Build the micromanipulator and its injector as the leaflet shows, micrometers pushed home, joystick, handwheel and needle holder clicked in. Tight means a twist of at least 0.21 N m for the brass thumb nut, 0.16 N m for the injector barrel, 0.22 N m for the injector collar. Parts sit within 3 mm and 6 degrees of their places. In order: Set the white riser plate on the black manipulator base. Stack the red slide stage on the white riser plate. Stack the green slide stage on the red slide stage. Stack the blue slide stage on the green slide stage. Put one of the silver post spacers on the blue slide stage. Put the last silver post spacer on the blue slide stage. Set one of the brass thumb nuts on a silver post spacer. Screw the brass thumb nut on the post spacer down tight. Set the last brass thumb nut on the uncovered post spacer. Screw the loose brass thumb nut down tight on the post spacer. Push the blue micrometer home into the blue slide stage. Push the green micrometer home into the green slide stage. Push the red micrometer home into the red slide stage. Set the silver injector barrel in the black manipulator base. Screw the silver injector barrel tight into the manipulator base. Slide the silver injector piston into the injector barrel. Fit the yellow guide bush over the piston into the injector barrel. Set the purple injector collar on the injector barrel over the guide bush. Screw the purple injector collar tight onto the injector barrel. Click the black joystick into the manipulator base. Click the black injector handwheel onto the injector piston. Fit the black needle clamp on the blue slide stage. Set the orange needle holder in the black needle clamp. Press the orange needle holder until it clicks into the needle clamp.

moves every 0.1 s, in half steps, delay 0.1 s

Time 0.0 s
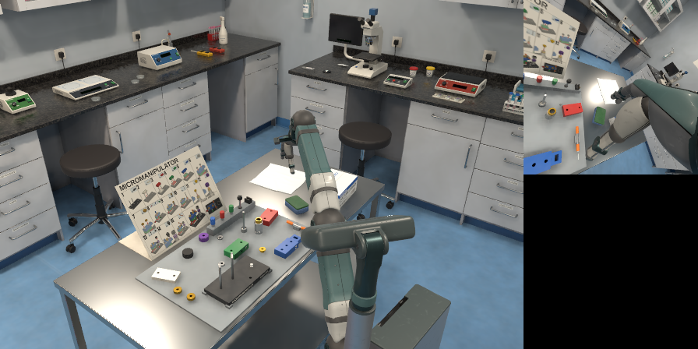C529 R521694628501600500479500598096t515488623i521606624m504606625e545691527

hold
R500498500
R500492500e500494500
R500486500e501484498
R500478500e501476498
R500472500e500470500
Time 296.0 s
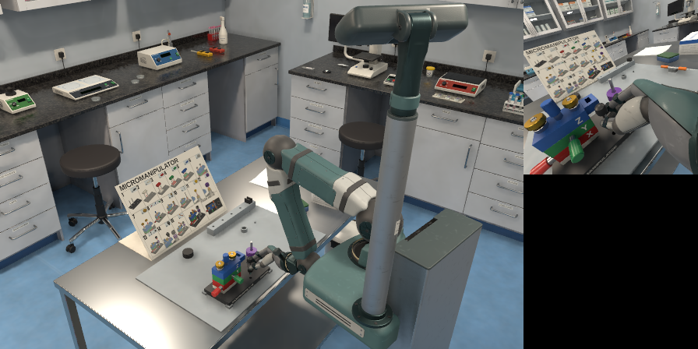C529 R489754559416554501504503600002t515538624i524554626m506555625e511646552

R503530503494504504500
R502520501
R502510501500500500500
R502504501
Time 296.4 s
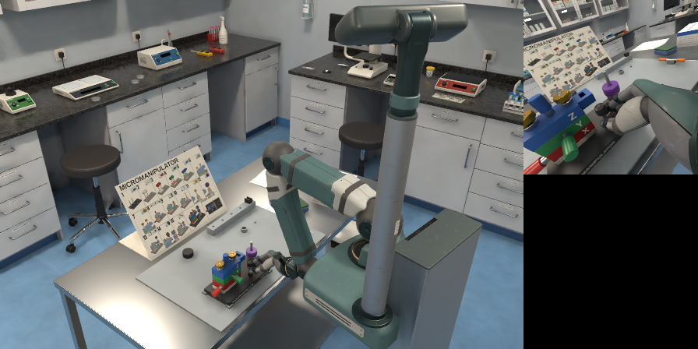C529 R490759559415552502506506600002t515537624i524554626m507555625e510651553

hold
R500502500
hold
R500508500
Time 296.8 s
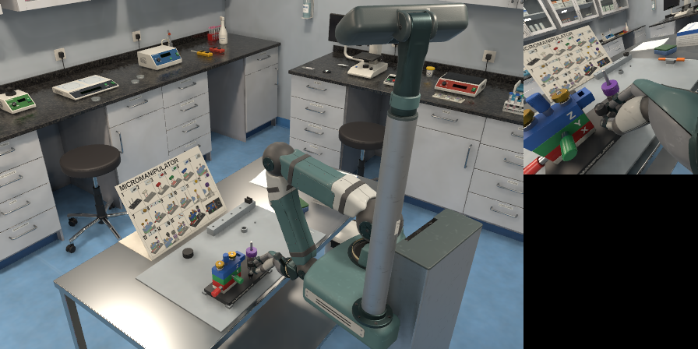C529 R490759560415552502506506600002t515537624i524554626m507555625e510651553

R500516500
R500522500
R500522500
hold
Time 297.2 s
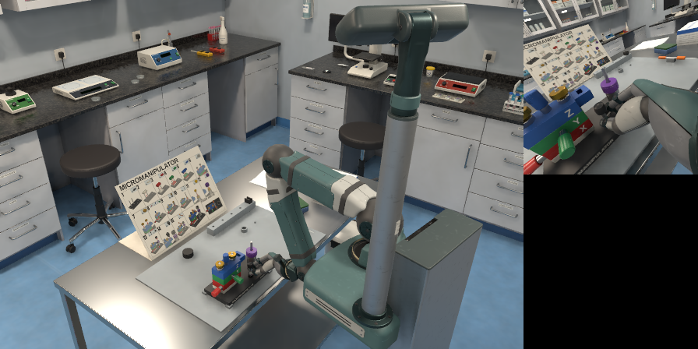C529 R490762560415552502506506600002t517537624i524554626m507554625e510654553

hold
R500506500
Rt497510497
hold
R500508500
R500512500
hold
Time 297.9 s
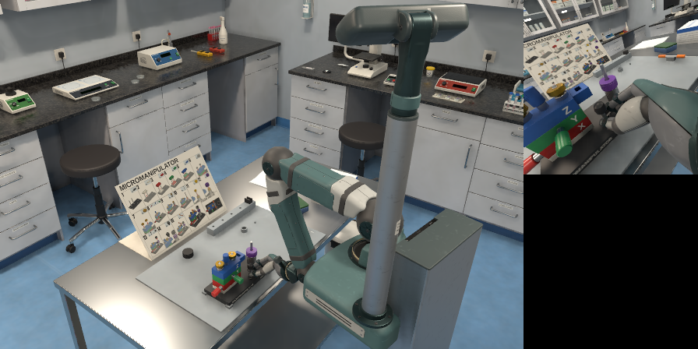C529 R490763560415552502506506600002t517537624i524554626m507554624e510655553

Rt499510497
hold
hold
R500502500
R500494500
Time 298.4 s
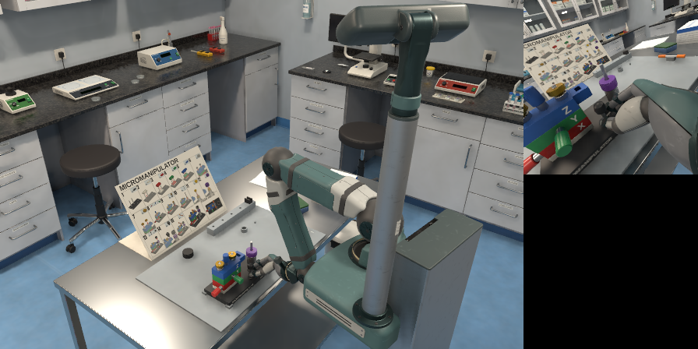C529 R490763560415552502506506600002t517537624i524554626m507554625e510655553

R500494500
R500496500
hold
hold
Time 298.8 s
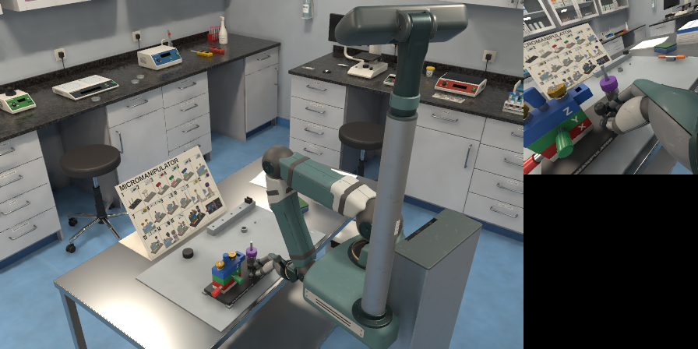C529 R490762560415553502506506600002t515537624i524554626m506554625e510653553

R500508500t502510497
R500514500
R500514500
hold
hold
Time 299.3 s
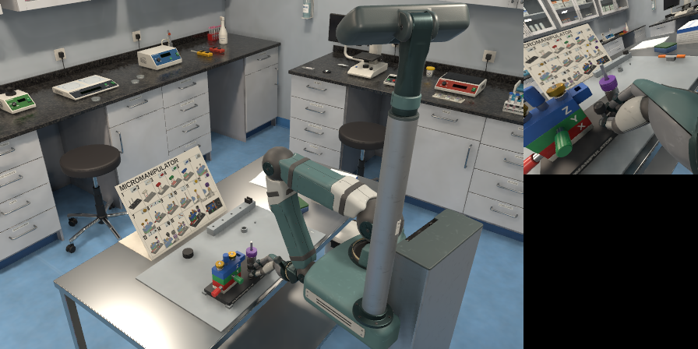C529 R490763560414552502506506600002t517537625i524554626m507554624e510655553

R500514500
hold
R500516500
hold
hold
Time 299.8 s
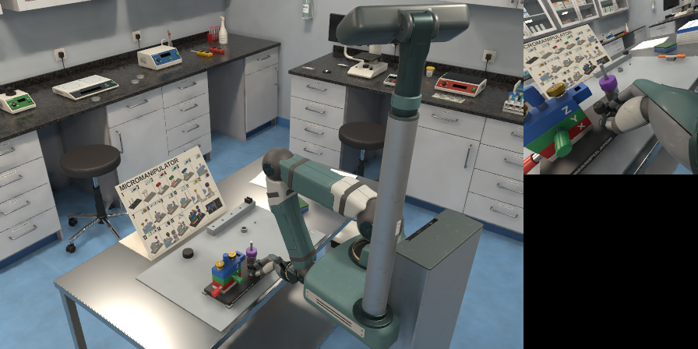C529 R490763560414551502506505600002t518537625i524554626m507554624e510655553

R498504499
R500494500
R500494500
R500496500
hold
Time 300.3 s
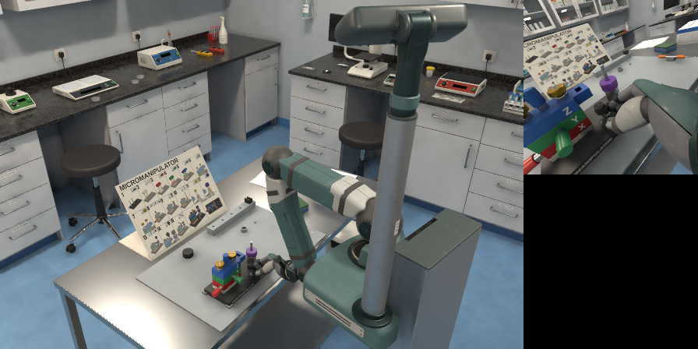C529 R490762560415553502506506600002t516537624i524554626m506554625e510654553

hold
R500504500
R500510500
R500514500
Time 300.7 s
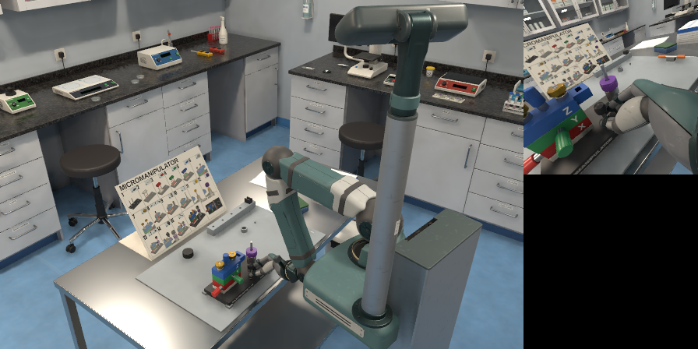C529 R490763560415552502506506600002t517537625i524554626m507554624e510654553

R500518500
hold
hold
R498504499
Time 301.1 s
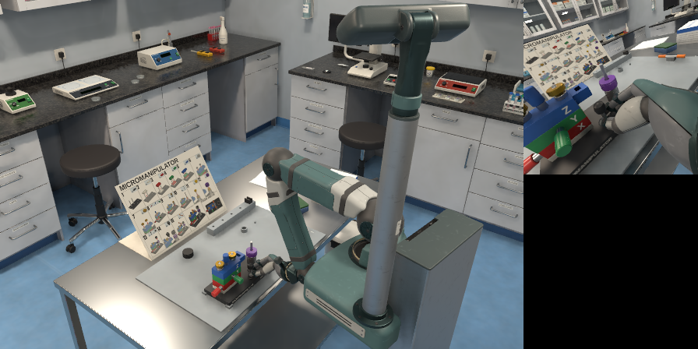C529 R490763560414551502506505600002t518537625i524554626m507554624e510655553

R500494500
R500494500
R500496500
hold
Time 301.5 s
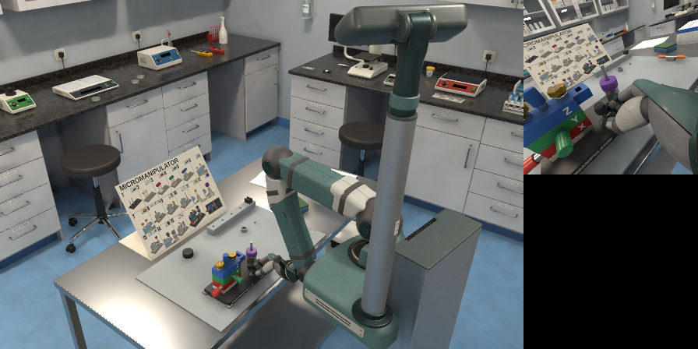C529 R490762560415553502506506600002t516537624i524554626m506554625e510654553

hold
R500496500
R500494500
hold
hold
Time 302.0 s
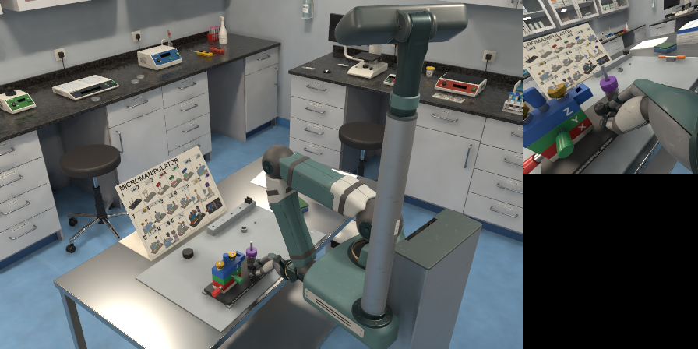C529 R490762560415553502506506600002t515537625i524554626m506554625e510653553

hold
Rt501505498i499497499m500498499
Rt501500500i500501500m500499500
Rt500498500i500502500m500502500
Rt500496500i500504500m500505500
Rt501490500i500512501m500511500
Rt501479500i500522500m500519500
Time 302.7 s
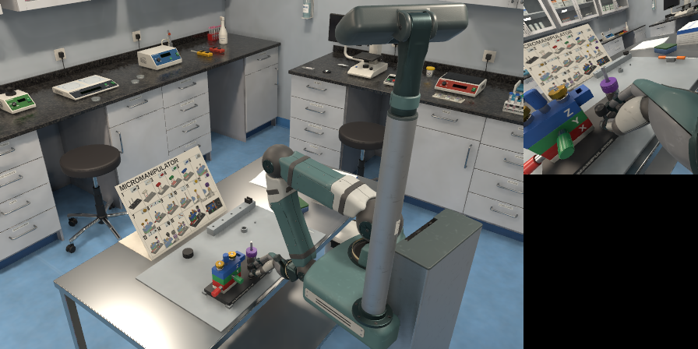C529 R490761560415552502506506600013t515532625i524559626m506560625e510653553

Rt500480499m500519500
Rt500487499i500514498m500515500
Ri500507499
hold
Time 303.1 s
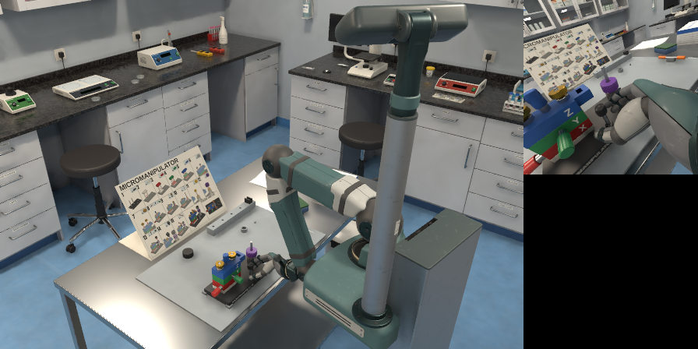C529 R490761559415553502506506600050t515513624i524578625m506579625e510653553

Ri500504500
Rm500502500
R513488501500502500500i500504500
R532470501500506500500m500503501
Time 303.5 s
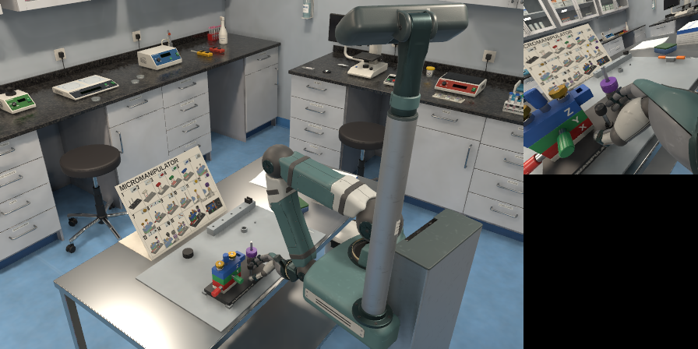C529 R491761559415553502507506600053t515513624i524580625m506581625e511652553

R536438502504506502500m500501500
R518402503510502502500i500499500
R488384512519492495500m500499500
R459388524526484485500
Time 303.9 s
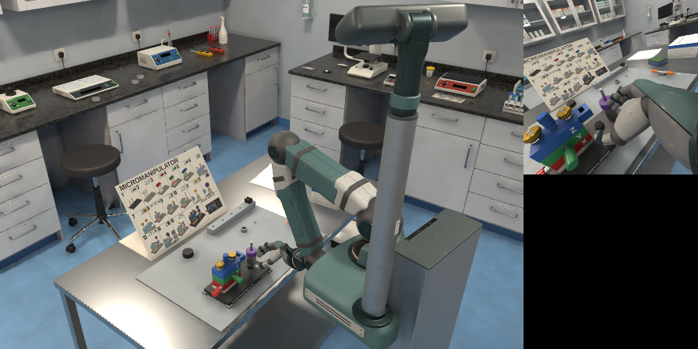C529 R494743561416553507507499600054t515513624i524581625m506582625e516636552

R437410536521478470500
R423442543504474454500
R410470549501470446500
R394494555510464446500
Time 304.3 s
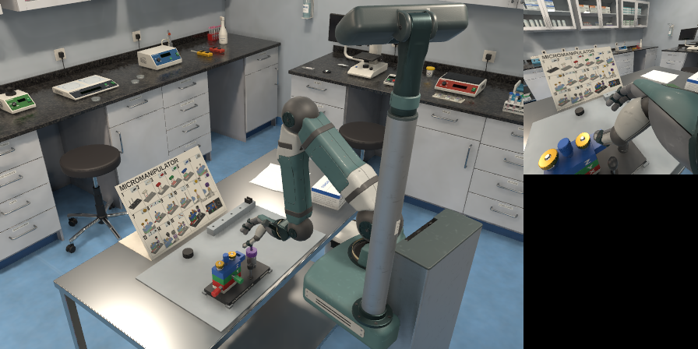C529 R477730571437578497484491598053t515513624i524581625m506581625e525608538

R383516561517458451500
R381534560518456453500
R384546558518456458500
R390556555518458462500
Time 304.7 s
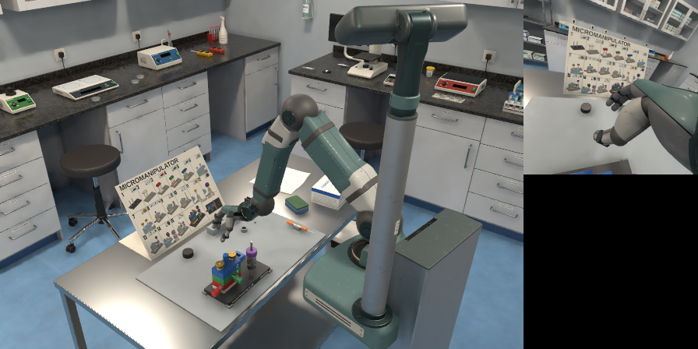C529 R454738583468594492451490587053t515513624i524581625m506581625e520612538

R392566554517458464500
R394576551517456464500
R408576544516458468500
R426574536514464473500
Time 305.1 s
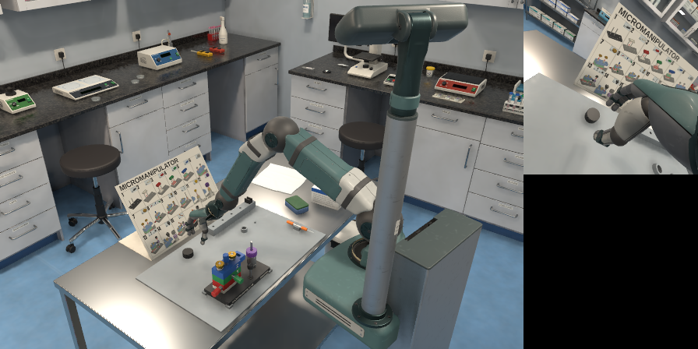C529 R434753593494600497425497567053t515513624i524581625m506581625e509632543

R451562523510474482500
R478544510
R497528503
R502516501502500501500
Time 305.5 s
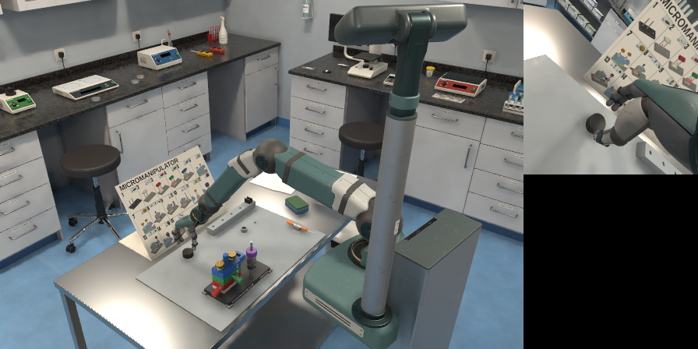C529 R430761596500600500420500560053t515513624i524581625m506581625e505645544

R500510500
R500506500500500500500
hold
hold
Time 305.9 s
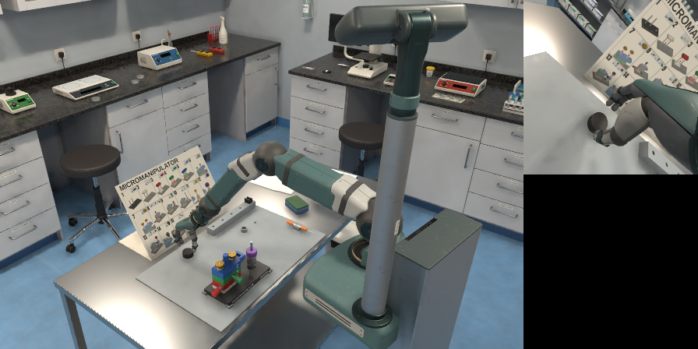C529 R430762596500600500420500560053t515513624i524581625m506581625e505646544

R503516497
R503532497
R503534499
R500526500
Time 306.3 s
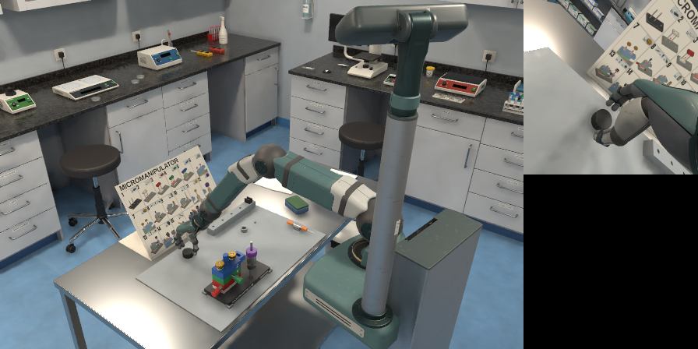C529 R430767595500600500420500560053t515513624i524581625m506581625e504650545

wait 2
R500500500
hold
Rt500505501i500495501m500495500
Ri500495501
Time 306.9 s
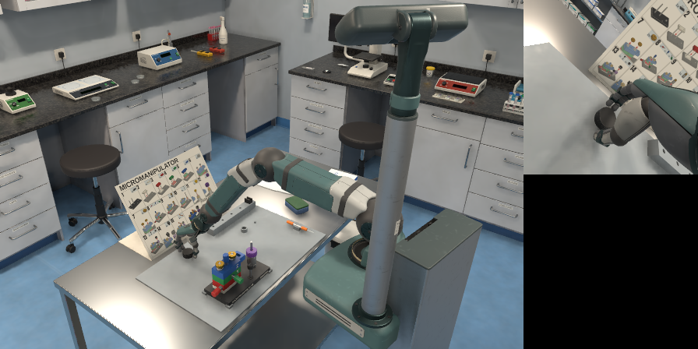C529 R430768595500600500420500560052t515513624i524580625m506580625e504651545

Rt500505500i500495500m500495500
Rt500504500i500493500m500495500
Rt500504500i500493500m500495500
Rt500504500i500494500m500495500
